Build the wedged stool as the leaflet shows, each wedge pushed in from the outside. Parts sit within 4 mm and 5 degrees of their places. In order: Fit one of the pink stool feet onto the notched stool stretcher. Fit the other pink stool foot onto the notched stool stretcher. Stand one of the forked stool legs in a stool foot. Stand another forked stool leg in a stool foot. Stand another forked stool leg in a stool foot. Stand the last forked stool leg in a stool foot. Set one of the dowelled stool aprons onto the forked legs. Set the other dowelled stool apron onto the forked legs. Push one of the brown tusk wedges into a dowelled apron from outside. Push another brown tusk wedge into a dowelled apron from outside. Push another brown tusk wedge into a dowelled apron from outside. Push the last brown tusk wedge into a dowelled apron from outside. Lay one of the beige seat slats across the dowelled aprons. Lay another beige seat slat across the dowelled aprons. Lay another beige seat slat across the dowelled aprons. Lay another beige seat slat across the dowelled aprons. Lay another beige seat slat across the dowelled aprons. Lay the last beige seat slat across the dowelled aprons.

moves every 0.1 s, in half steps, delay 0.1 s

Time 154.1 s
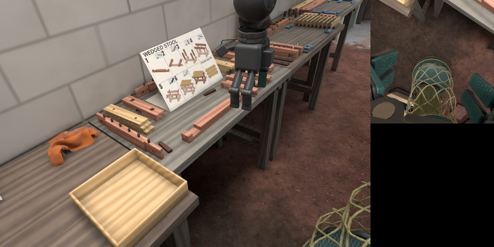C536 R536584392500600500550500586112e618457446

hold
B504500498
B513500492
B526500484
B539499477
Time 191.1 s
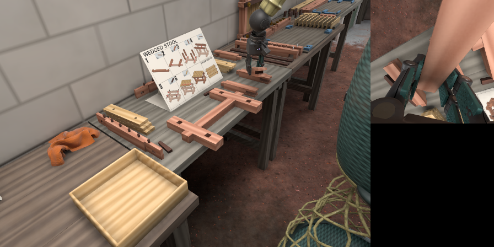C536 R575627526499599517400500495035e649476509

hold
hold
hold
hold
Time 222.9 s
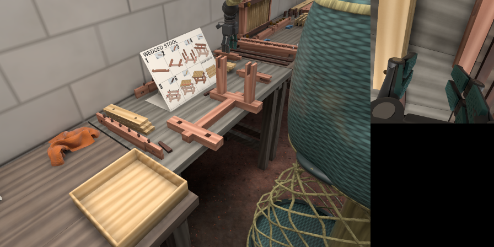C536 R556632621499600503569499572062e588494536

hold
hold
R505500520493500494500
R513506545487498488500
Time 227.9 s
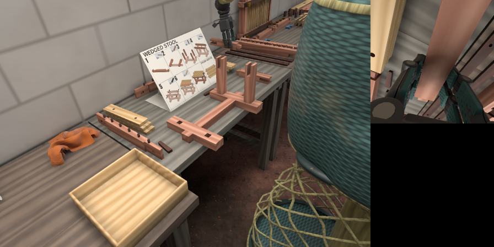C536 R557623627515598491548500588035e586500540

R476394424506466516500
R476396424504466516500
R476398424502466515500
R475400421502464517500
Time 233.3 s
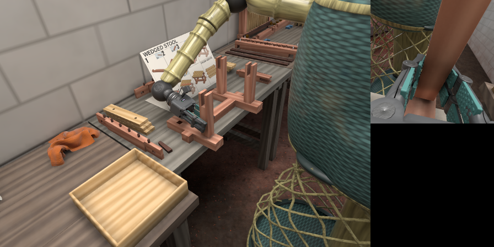C536 R507636439571530436434499425035e549550528

R500508500
hold
hold
R501502498500500500526
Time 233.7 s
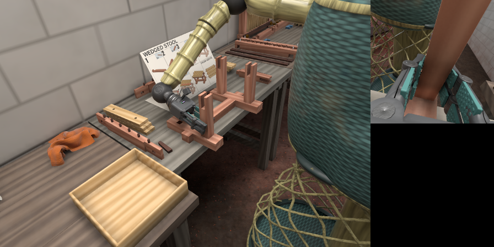C536 R507637439571530436434500425035e548550528

hold
R500500500
hold
hold
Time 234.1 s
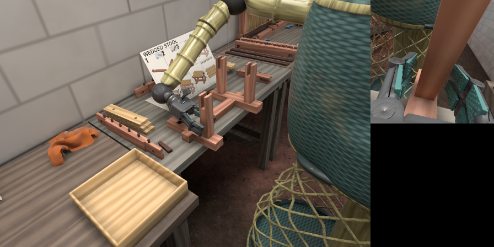C536 R507638439571530436434500425062e548551528

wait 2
R497496503
R489492510
R478484521
R468476529
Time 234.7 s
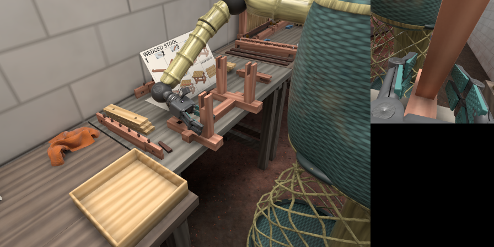C536 R506636440571529436434499425062e549550528

R462470536
R461466539502500501500
R475460547505500505500
R497452553510500511500e522440512
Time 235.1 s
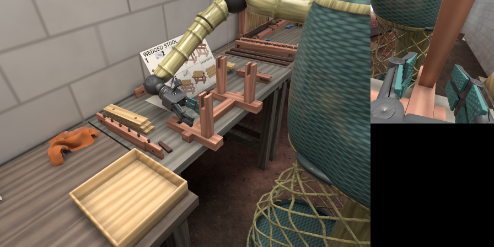C536 R498629449571531437433500425062e550547528

R521442563514500516500
R540436570520500520500
R550430577523500524500
R556428581524498527500
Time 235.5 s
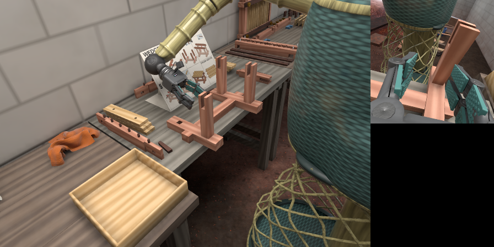C536 R503617463566547441433500426062e563524535

R556428581524498527500
R554432578525500525483
R554434578525500525500e606394507
R556434581525500525500
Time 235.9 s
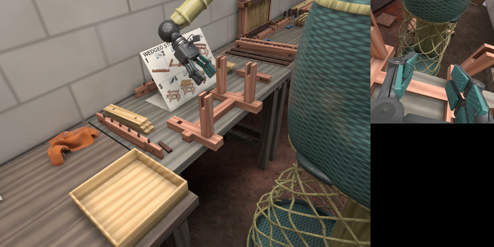C536 R515602480554569452433500426054e586500540

R558436585526500525500
R561444590528498528500
R561460590528498528500
R561478592528500528500
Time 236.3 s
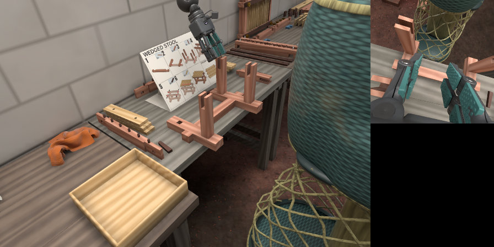C536 R528589500537587467433500425045e614482541

R563494593528500528500
R564506595530500528500
R563520593530500528500
R558532587528500528500
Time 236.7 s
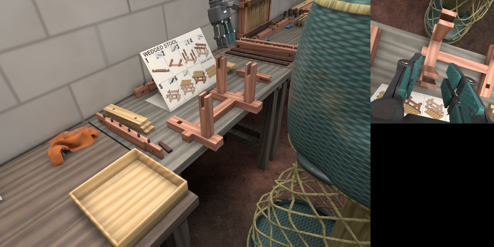C536 R541589520516598486433500426045e640476542

R556552585526500525500
R554568580526500525500
R550578577525500525500
R549580573523500523500
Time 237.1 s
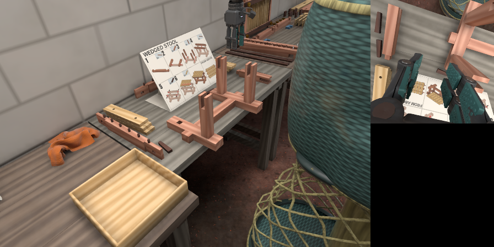C536 R555603541493600507432500426045e655476542

R548580570523500523500
R546580568523500523500e502498499
R543572559520500520500e485494496
R540564552516502517500e495512511
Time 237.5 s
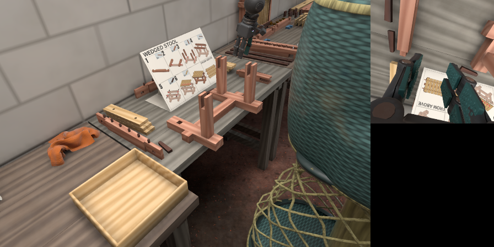C536 R563618554478595521432501426045e657476542

R537560547515502514500e536552544
R536562551517500515500e578594572
R537564555518500517500
R530552543513502514500
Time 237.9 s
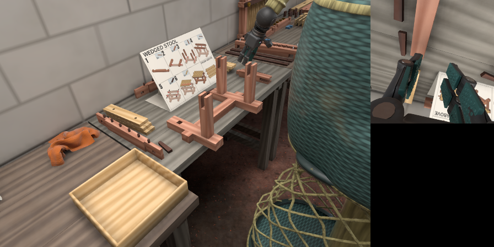C536 R571631566467589531432501427045e672493555

R520534526510502509500
R507514512
R499506502
hold
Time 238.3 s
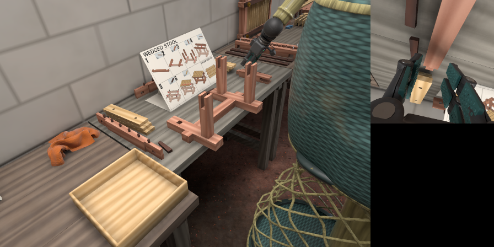C536 R575637571462585536432501427045e679502560

hold
R502508501
R502516499499500502500
R502532499
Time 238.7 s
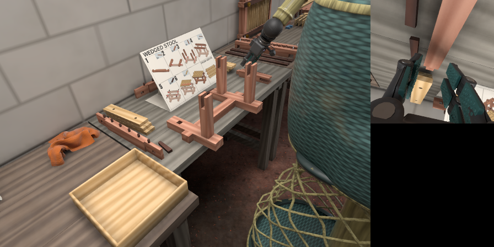C536 R575639571462585536431501427045e680504561

R502546501
R500548500
R499542498
R499528498
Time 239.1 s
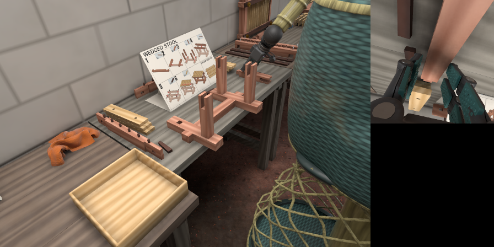C536 R575649571462585536432501427045e678514566

R500516500
hold
hold
R499498498500500500460
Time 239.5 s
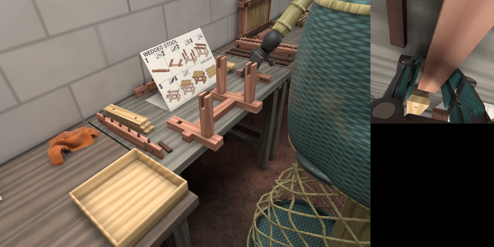C536 R575651571462585536431501427045e678516567

R499498498500500500460
R500500500500500500460
R500500500500500500490
R500500500500500500490
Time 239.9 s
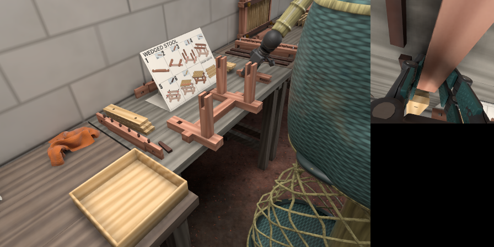C536 R575651571462585536431500427035e678516567

R500500500500500500490
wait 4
R498490499
R498480499
R498460499
R501444498e507448473
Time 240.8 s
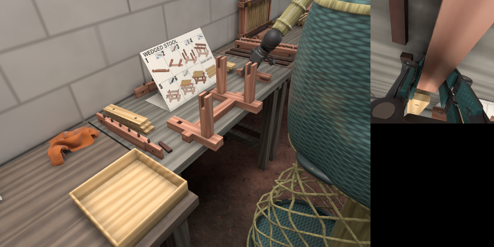C536 R575648571462585536431500427035e679512565

R495428495497502495500e490422460
R488422491492502492500e464400447
R479428484489504487500e450402446
R474432479486508484500e436406444
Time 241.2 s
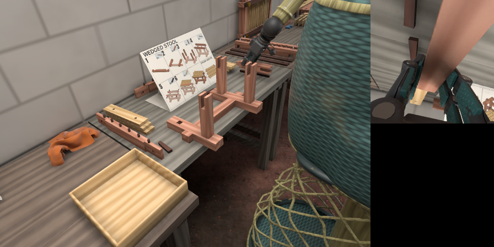C536 R574633570465588534431500428035e674493555

R475438477484508483500e437416447
R471438478482508483500e469454469
R467438475480508480500e506502502
R468436473478508480500e520528520
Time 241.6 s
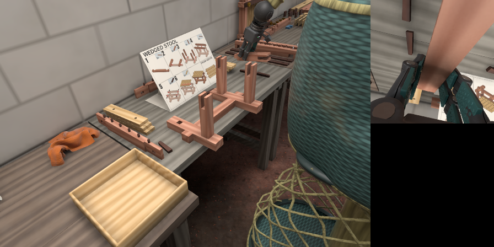C536 R567617564481596523426501433035e668483548

R466434471474510479500e500520516
R457420460467512475500e469502508
R447408451462514472500e447494505
R447412451462514472500e439496505
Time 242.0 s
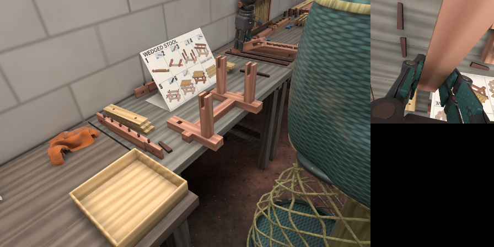C536 R560603557497600505421501438035e663484550

R455428459467512477500
R468448471475508483500
R482468483484504490500
R492486492
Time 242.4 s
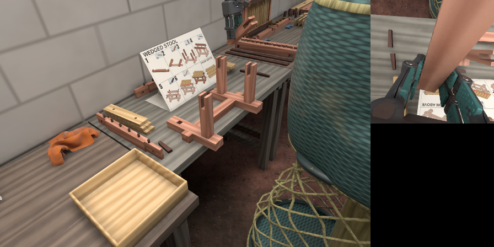C536 R552589549512598483417501444035e654484550

hold
R500500500
hold
B500500502
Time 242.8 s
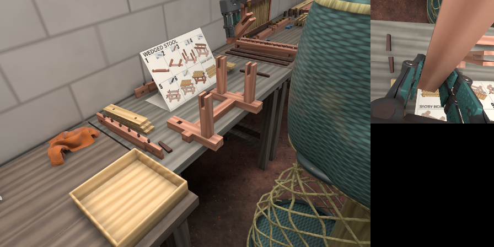C536 R551588548513597482417501445035e653484550

B500500511
B500500525
R496500499 B500500540
R495500497 B500500552
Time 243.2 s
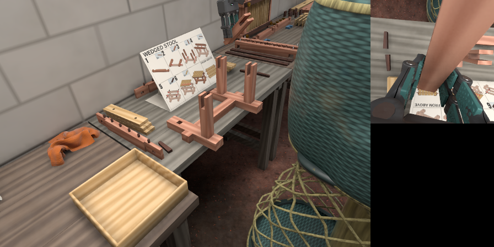C536 R544588545513597482420500440035e643484552

R495498497 B500500562
B500500567
B500500571
B500500572
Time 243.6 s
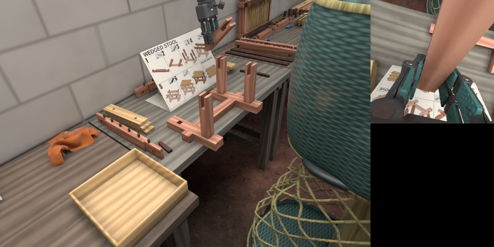C536 R514588525517597486435501424035e612484554

B500500568
B500500561
B500500550
B500500539
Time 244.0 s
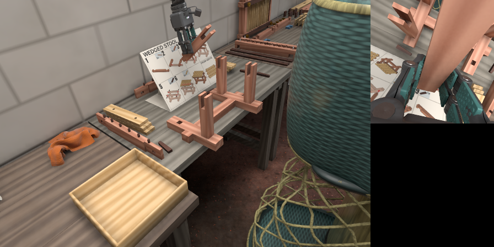C536 R495588505520597489448501414035e584484550

B500500525
R504498501 B500500511
R503498503
R503498503
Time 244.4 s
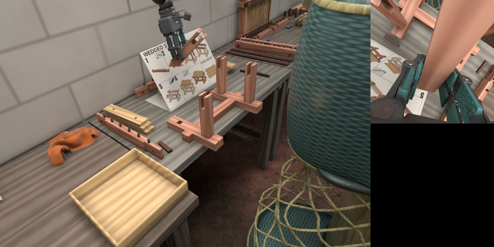C536 R489588497520597490454501411035e577484548

hold
hold
hold
hold
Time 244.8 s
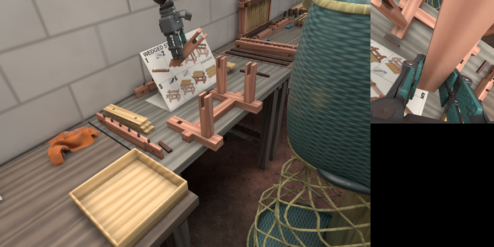C536 R489588497520597490454501411035e578484548

R497508489496502493500
R492522475491506485500
R485546455484510473500
R480566435477514463500
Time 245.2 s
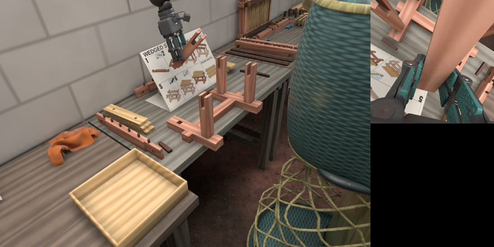C536 R488593492530594483450500413035e569489547

R475582423470516457500
R474590419466516456500
R476594419464518456500
R476596424465518458500
